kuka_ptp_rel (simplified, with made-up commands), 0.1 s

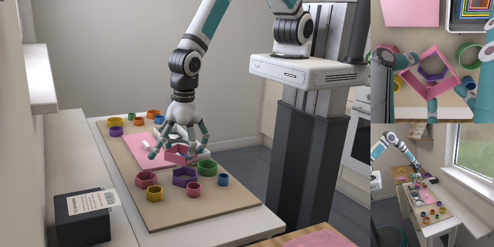R joints -18 44 100 0 35 -106, 577 174 111, 1 1 -100, -57 82 0, 78, tips 0 -47 146, 109 -36 132, 27 38 146, -27 38 146, -106 -35 135. Torso joints 776. Base. Camera 931 947 496, -40 -85 -34, -91 41 2

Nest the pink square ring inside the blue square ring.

PTP_REL {A1 1.58, A2 -1.88, A3 3.82, A4 0.10, A5 -2.17, A6 4.84}
GRIP(63.1)
